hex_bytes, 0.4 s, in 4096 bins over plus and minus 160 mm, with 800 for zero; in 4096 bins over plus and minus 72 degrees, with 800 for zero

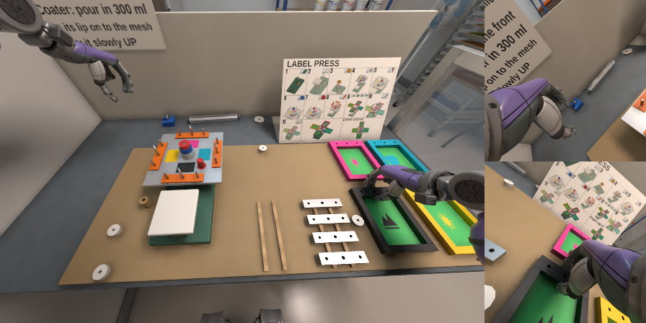R 403 435 247, -1 100 0, -4 0 100, 24, tips 15 28 124, 24 67 125, 6 67 125, -10 40 59. L -363 234 467, 0 100 0, -22 0 -98, 38, tips 15 -20 125, 24 -74 125, 6 -74 126, -10 -41 66. Base. Head -3 50. Camera 463, 0 76 65, 100 0 0

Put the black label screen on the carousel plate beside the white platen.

808807729800800800E6D80080080080080080080880A80C80080C7EF800800800800800800994800800800800800800800800800800800800800800800800800
